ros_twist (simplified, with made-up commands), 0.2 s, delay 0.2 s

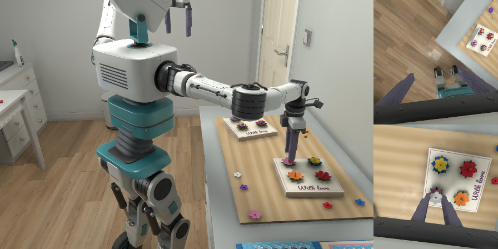R 301 -558 923, 2 -2 -100, -75 -66 0, 34. L 419 135 1280, 0 0 -100, 0 -100 0, 128. Base. Camera -651 -944 1560, 63 62 -46, 69 -73 -3

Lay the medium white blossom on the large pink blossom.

right_twist: {linear: {x: -0.001, y: 0.001, z: -0.022}, angular: {x: 0.00, y: 0.00, z: 0.00}}
right_gripper: {position: 0.034}
left_twist: {linear: {x: 0.000, y: 0.000, z: 0.000}, angular: {x: 0.00, y: 0.00, z: 0.00}}
left_gripper: {position: 0.128}
cmd_vel: {linear: {x: 0.000, y: 0.000}, angular: {z: 0.00}}
